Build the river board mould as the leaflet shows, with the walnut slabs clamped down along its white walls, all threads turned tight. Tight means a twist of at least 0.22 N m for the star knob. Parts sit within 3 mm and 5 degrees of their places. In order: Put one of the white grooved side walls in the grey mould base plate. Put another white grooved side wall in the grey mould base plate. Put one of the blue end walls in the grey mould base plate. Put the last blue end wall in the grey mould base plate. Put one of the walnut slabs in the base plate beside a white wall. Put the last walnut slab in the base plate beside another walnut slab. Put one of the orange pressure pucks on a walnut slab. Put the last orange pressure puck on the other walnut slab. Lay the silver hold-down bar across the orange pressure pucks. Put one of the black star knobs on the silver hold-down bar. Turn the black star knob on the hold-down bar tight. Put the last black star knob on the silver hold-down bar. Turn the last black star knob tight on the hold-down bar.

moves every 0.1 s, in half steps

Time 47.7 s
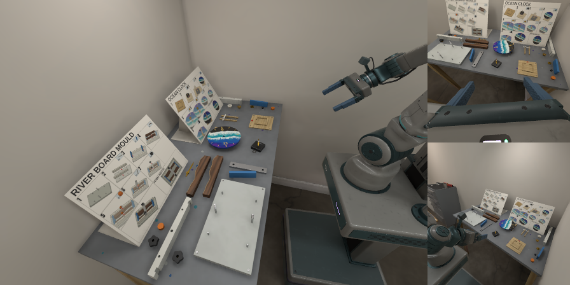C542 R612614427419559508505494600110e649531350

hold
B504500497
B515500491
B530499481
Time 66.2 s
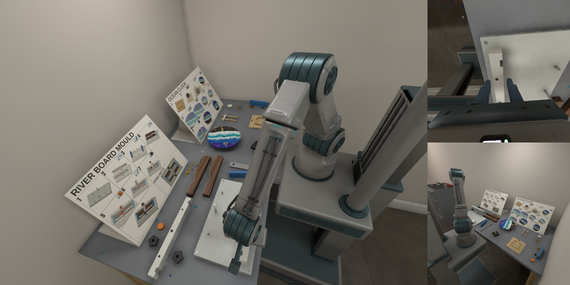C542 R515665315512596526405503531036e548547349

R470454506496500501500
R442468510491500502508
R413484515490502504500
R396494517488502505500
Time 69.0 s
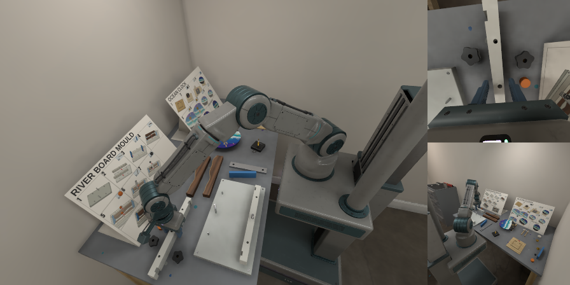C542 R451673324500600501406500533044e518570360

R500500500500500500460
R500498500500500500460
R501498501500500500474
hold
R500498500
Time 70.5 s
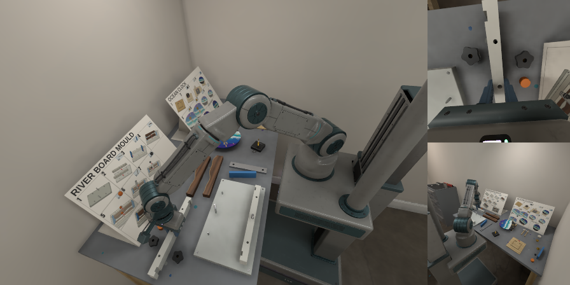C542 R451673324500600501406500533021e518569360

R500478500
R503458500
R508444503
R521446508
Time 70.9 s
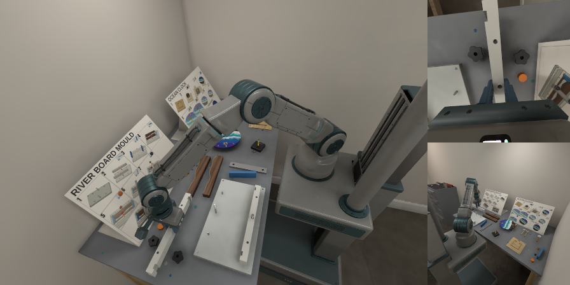C542 R452665325500600500406500533021e520566360

R543452520
R567458531
R583460538
R587460539500498500500
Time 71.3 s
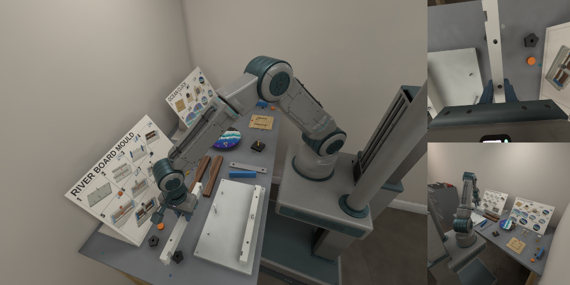C542 R465656331500600500406500533021e531554365

R590460539
R590460539
R587462539
R579468536
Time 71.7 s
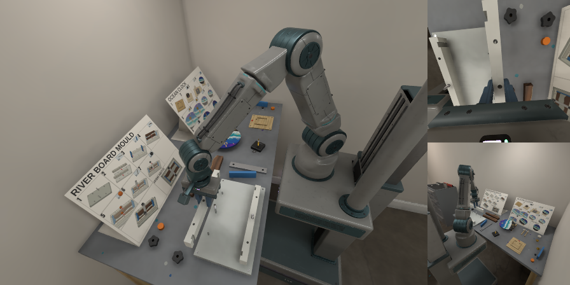C542 R483649339499600500405499532021e547541371

R557490527
R532512514
R511516506
hold
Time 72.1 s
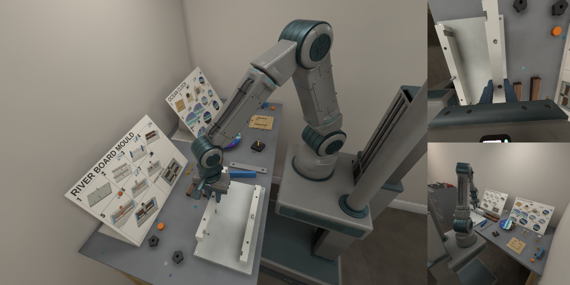C542 R490650342500600500405500532021e553538373

hold
hold
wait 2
R501500499
R501504499
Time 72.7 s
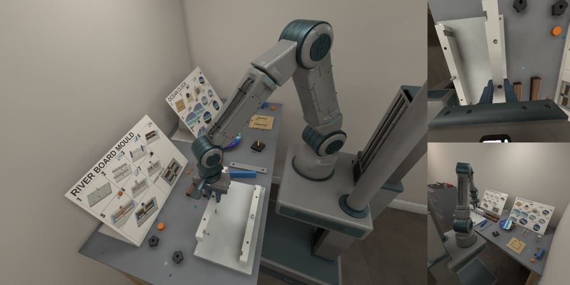C542 R490650342500600500405500533021e553538373

R501508499
R501510501
R501512501
R500512500
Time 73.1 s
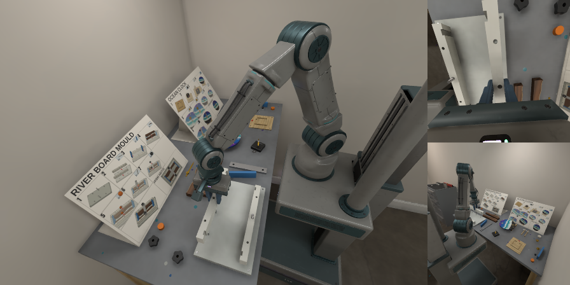C542 R490652342500600500405500533021e552538373

R500510500
R500510500
R503510500
R501510499e491504505
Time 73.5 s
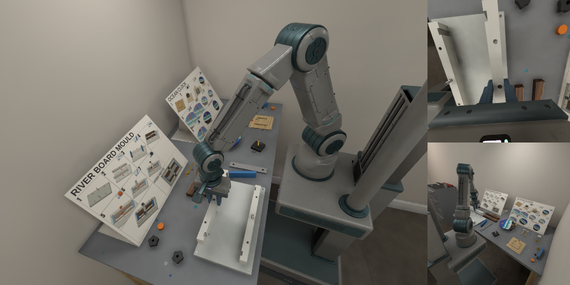C542 R490655342500600500405500533021e550539372

R500510500
R499510501
R500510500
R500510500
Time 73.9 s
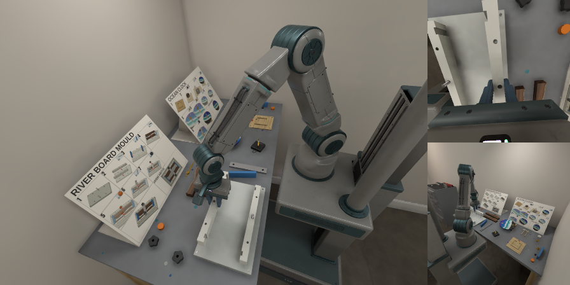C542 R490657342500600500405500532021e548540373

R501510501
R501510501
R500510500
R500510500
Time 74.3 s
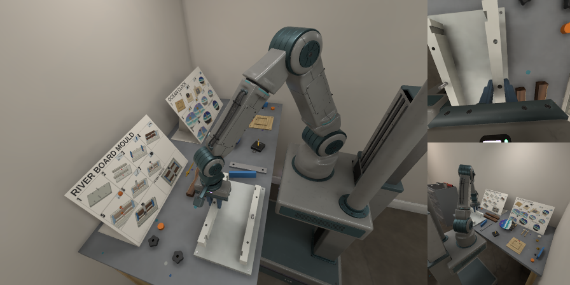C542 R490660342500600500405500532021e547541372

R500512500
R500512500
R500510500
R500510500
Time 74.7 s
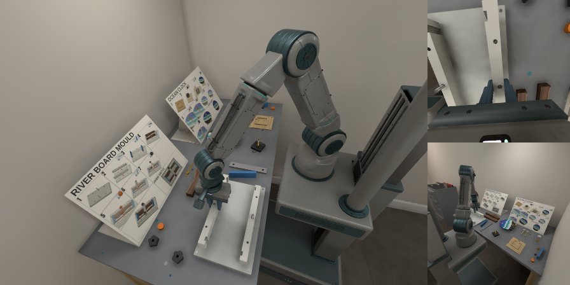C542 R490662342500600500405500532021e546542372

R501510501
R500510500
R500510500
R500510500
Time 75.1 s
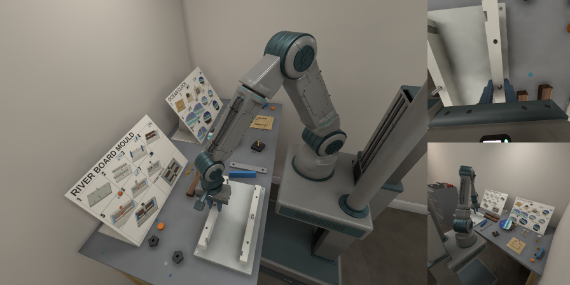C542 R490665342500600500405500532021e544543371

R501510501
R501510501
R500510500
R500510500
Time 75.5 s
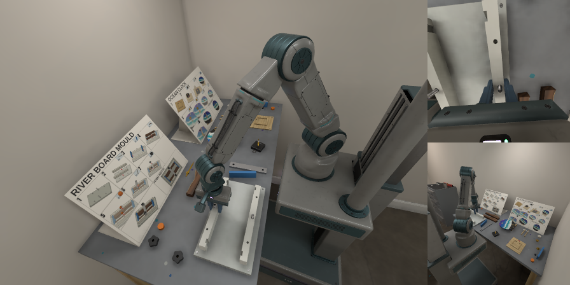C542 R490667342500600500405500532021e543544371

R500510500
R500512500
R500508500
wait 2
R500500500
hold
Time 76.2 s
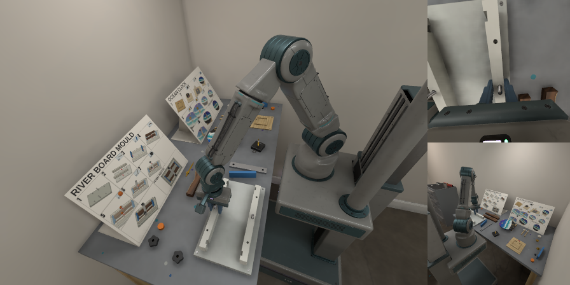C542 R490668342500600500405500532021e542544370

hold
hold
R500498500
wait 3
R500500500500500500514
hold
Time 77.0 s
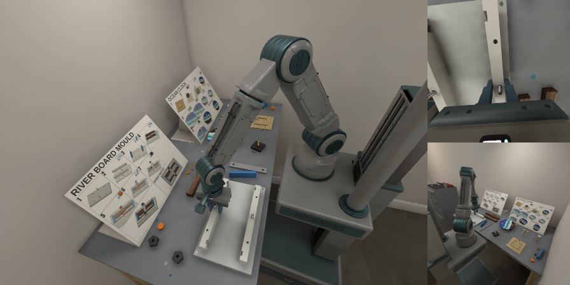C542 R490668342500600500405500532036e542544370

hold
hold
R501494501
R501476501
R500456503
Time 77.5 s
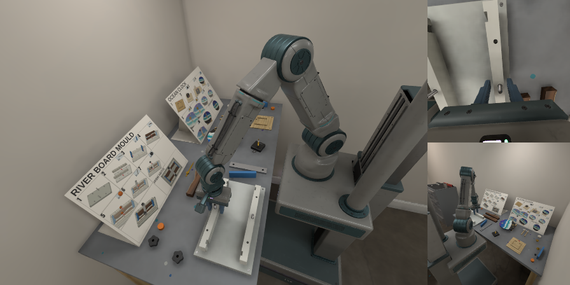C542 R490667342500600500405500532035e543543370

R498444510500506500500
R498446518500516500500
R494456532499534501500
R491468546496550501500
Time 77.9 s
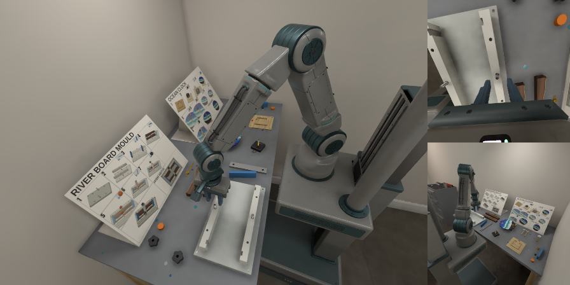C542 R489656345499600500410499543035e550539373

R489476562494562503500
R486478570494566505500
R484482577492566510500
R481488583490564512500
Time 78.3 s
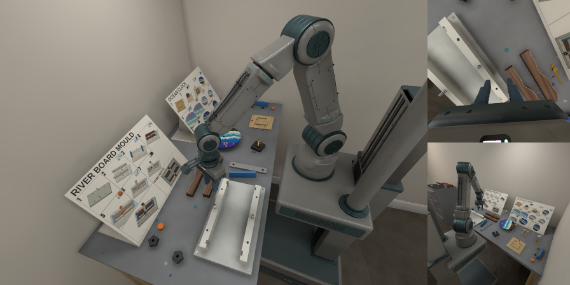C542 R486652359495600497438499579035e555536377

R478494591488560519500
R473496598489558526500
R471496605489554535500
R471498602490548539500
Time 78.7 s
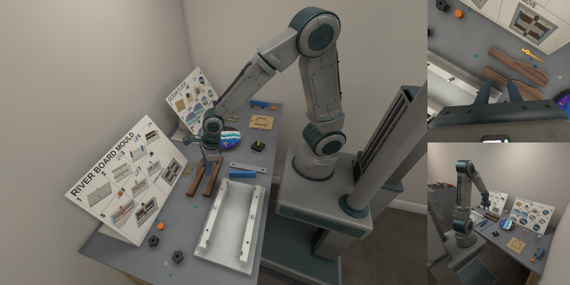C542 R481651378475597494476500597035e560534383

R478498580496532534500
R485498552499518525500
R487498536499510520500
R489500535499510520500
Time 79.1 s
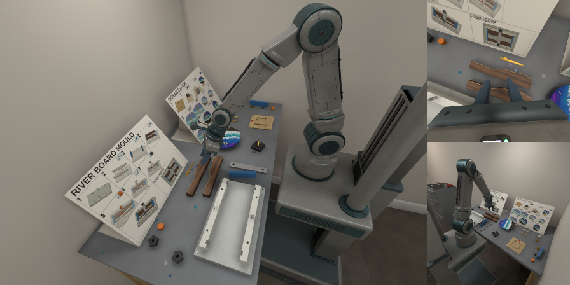C542 R477650391456590497493500600035e563533388

R490502536499510520500
R490502534499510520500
R492506529501508518500
R493510522501506518500
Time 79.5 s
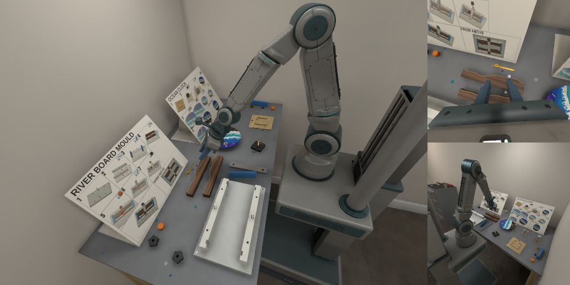C542 R475651398444583500500500600035e564534398

R494512514499504517500
R494512514499504517500e495520572
R494510514501504518500e493522569
R494512514501504518500
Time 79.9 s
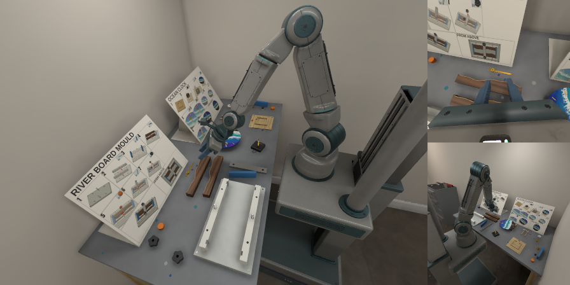C542 R474653401434575502503500600035e563537412

R494514514501502518500
R494526511500502524500
R494528505502502526500
R496520501501502518500
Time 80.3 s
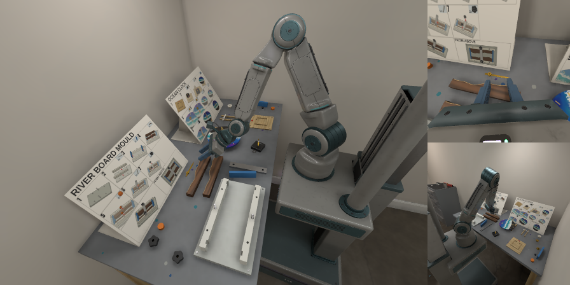C542 R473658403423564503504500600035e558546427

hold
hold
hold
hold
hold
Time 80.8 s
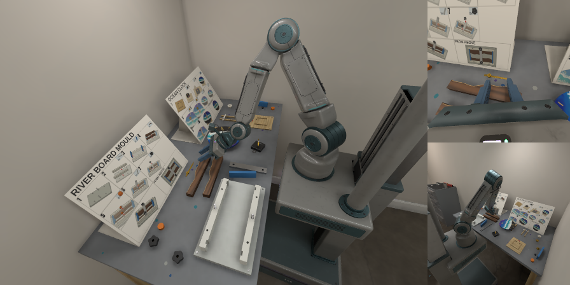C542 R472658403421561504505500600035e556548429

hold
hold
B498500500
B491500499
B478500498
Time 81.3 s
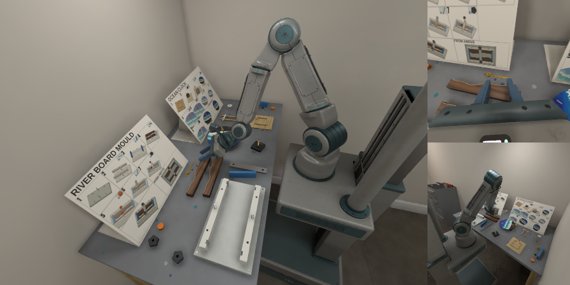C542 R474659403421561505506500600035e557548429

B464500498
R504498499 B451500500
B442499499
B437499497
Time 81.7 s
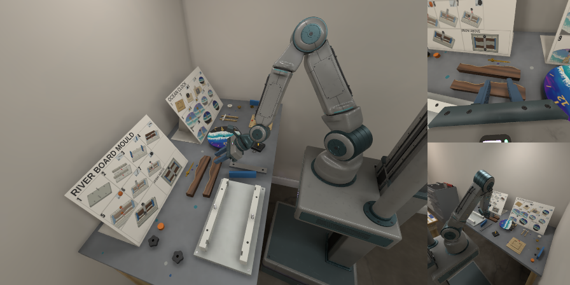C542 R494658397421561506507500600035e575548423

B434499495
B435500493
B439500493
B448499494
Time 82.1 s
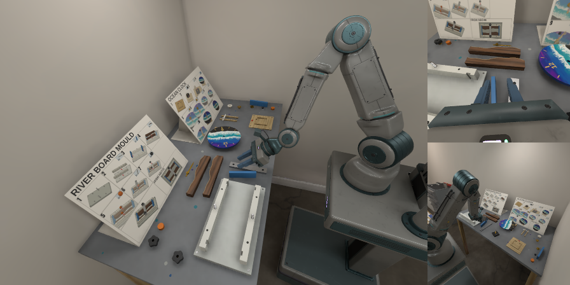C542 R518658389421561507509500600035e600548412

B458499496
B471499496
B485499496
hold
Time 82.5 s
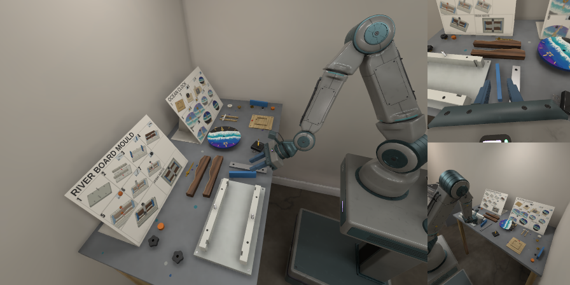C542 R528658385421561508510500600035e612548407

hold
hold
hold
hold
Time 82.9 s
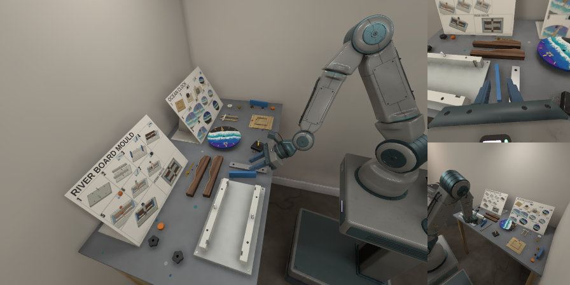C542 R527658385421561508510500600035e612548407

R484522499 B500500500
R470542499500498500500
R462552499
R466544500500498500500
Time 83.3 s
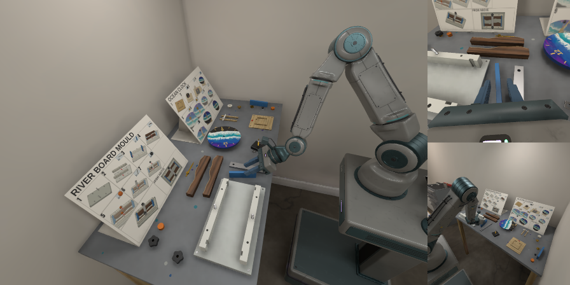C542 R521666385421561507509500600035e604555412

R472536500
R476528502
R484516502
hold
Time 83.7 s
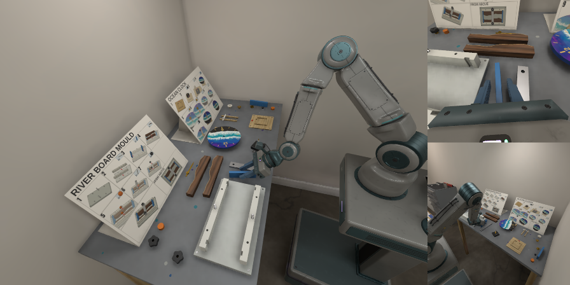C542 R517671385421561507508500600035e598562415

hold
R500500500500500500464
R500500500
hold
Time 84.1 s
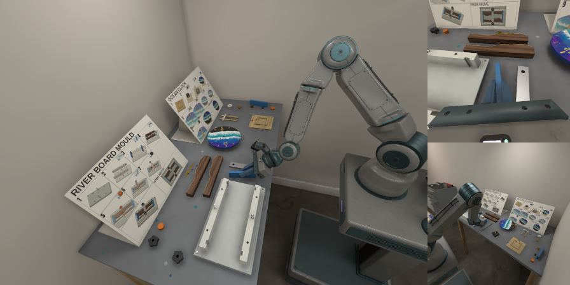C542 R517671385421561507508500600011e598562415

hold
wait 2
R500480500
R500460500
R501446499
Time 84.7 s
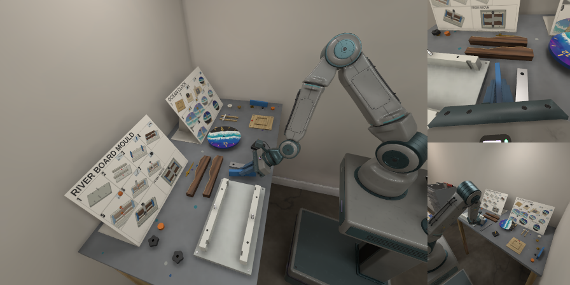C542 R517667385421561507508500600011e601558413

R501446499500502500500
R499436496500508500500
R497432489500516500500
R490446459500522500500
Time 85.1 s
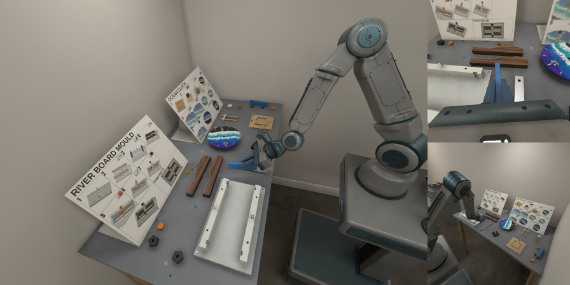C542 R517655384422561511514500599011e608547403

R481472431500524500500
R477492415500522500500
R481502419500520500500
R488514446500514500500
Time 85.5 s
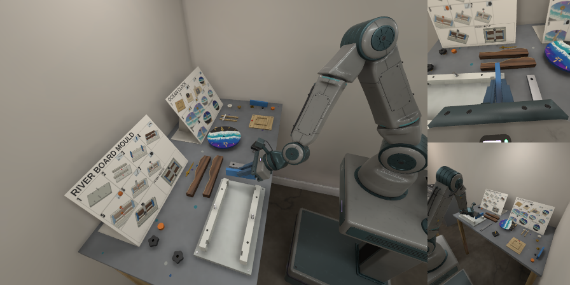C542 R513652369425561523529500596011e600545388

R494524472
R497520492499502501500
hold
R501500499
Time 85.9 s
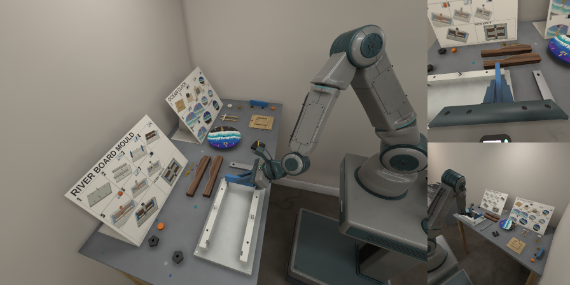C542 R512655366425561526533500595011e594548387

hold
hold
R500504500501500499500
R501508499
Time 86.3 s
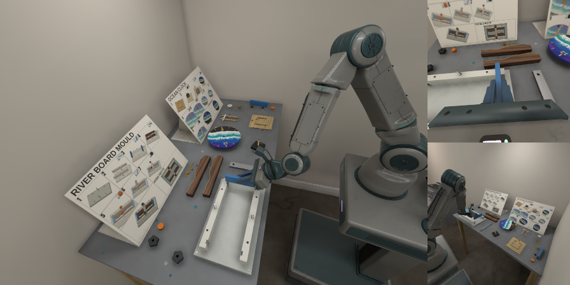C542 R513655366425561526532500595011e594548387

R503510497500500497500
R504510499
R503508500
hold
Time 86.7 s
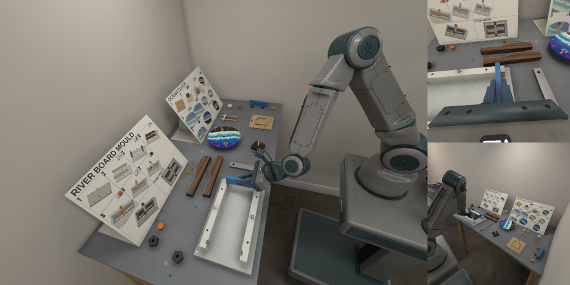C542 R513657365426562526532499595011e593549387

R500504500
R500504500
R500506500
R500506500
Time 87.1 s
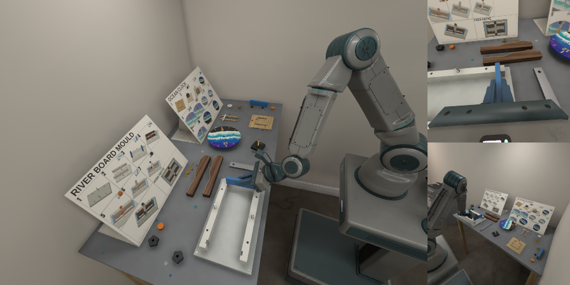C542 R513658365426562526532499595011e592550388

R501508501
R501508501
R500510500
R500510500
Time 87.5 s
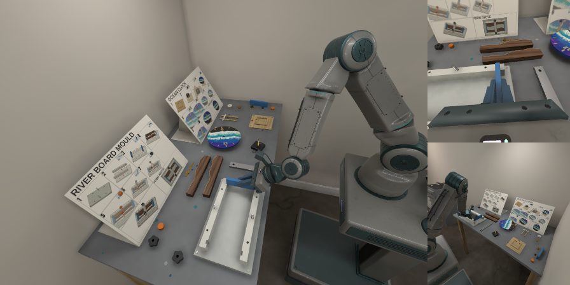C542 R513660365426562526532499595011e590551388

R500510500
R500510500
R500512500
R500512500
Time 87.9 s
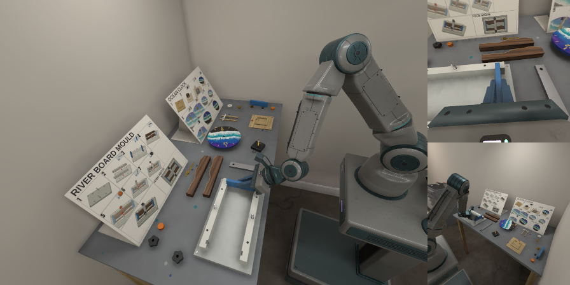C542 R513662365426562526532499595011e588553389

R500510500
R503510500
R501510501
R500512500
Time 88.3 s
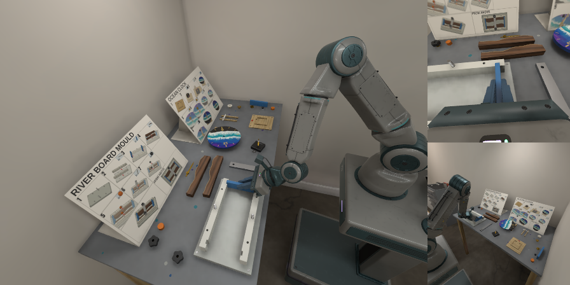C542 R513665365426562526532499595011e587555390

R500510500
R500510500
R500510500
R500510500
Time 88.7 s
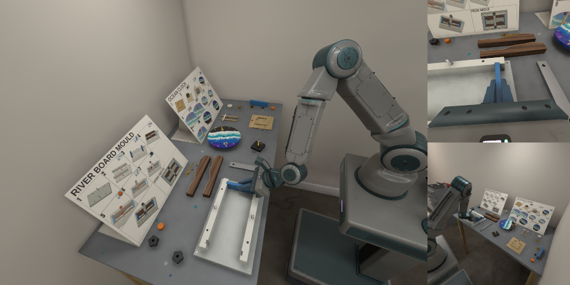C542 R513667365426562526532499595011e585557390

R501508501
R500500500
hold
hold
